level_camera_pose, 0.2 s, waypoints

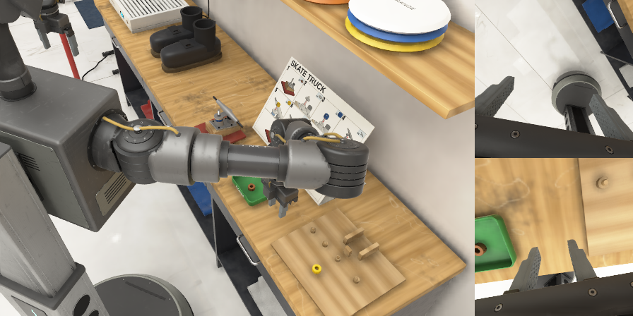R 108 953 737, 0 100 0, 52 0 -85, 40. L -598 719 1232, 0 100 0, 92 0 -40, 110. Base. Camera 1024, -1 71 70, 100 1 0
R527738434500600500552500415040 L351680558500600500592500460110 B500500500

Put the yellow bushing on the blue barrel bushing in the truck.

R534737422500600500552500415041
